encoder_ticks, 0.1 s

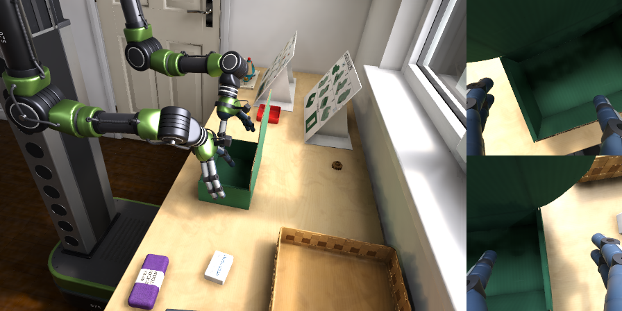R joints -5 -9 104 40 -66 79, 516 -131 112, 50 -3 -87, -5 -100 0, 125, tips 0 -73 145, 12 70 147, -12 70 147. L joints -12 3 97 36 -95 72, 510 69 121, 30 -4 -95, -47 -88 -12, 126, tips 0 75 145, 12 -74 147, -12 -74 146. Torso joints 680. Base. Camera 650 -796 698, -14 79 -60, 98 21 5
1997,1941,3233,2504,1299,2948,125,0,-73,145,12,70,147,-12,70,147,1915,2085,3151,2463,965,2865,126,0,75,145,12,-74,147,-12,-74,146,680,0,0,2048

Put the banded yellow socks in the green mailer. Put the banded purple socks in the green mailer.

1997,1941,3233,2504,1299,2948,126,0,-75,145,12,74,146,-12,74,146,1915,2085,3151,2463,965,2865,126,0,75,145,12,-74,146,-12,-74,146,680,0,0,2048
